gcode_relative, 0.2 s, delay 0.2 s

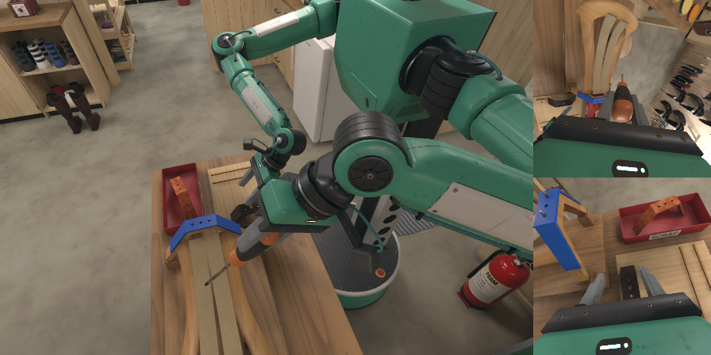R 516 120 147, 64 0 -77, 0 -100 0, 66. L 551 459 428, 59 -13 -80, 81 13 58, 29. Base. Camera 583 676 798, -16 -67 -73, -96 26 -3

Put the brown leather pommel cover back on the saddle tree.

T1 G91 G1 X-8.6 Y-1.6 Z-17.2
T2 G91 G1 X0.0 Y0.3 Z-0.1 A0.0 B0.0 C0.0 S13.6
